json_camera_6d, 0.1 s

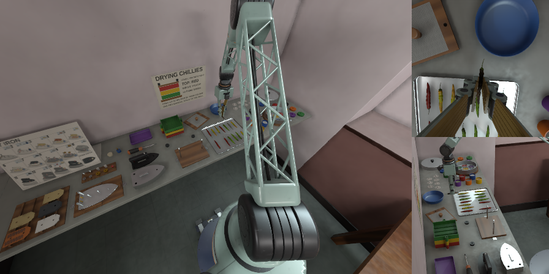R 133 -200 1168, 0 68 73, 92 -28 27, 9. Base. Head -28 49. Camera 838, 0 -66 -75
{"arm": {"position": [0.133, -0.200, 1.168], "rotation": [-0.391, -0.674, 0.627, 0.921, -0.283, 0.270], "gripper": 0.009}, "base": [0.000, 0.000, 0.000], "head": [-0.485, 0.850]}

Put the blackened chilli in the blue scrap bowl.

{"arm": {"position": [0.134, -0.242, 1.207], "rotation": [-0.391, -0.690, 0.609, 0.920, -0.290, 0.262], "gripper": 0.007}, "base": [0.000, 0.000, 0.000], "head": [-0.482, 0.848]}
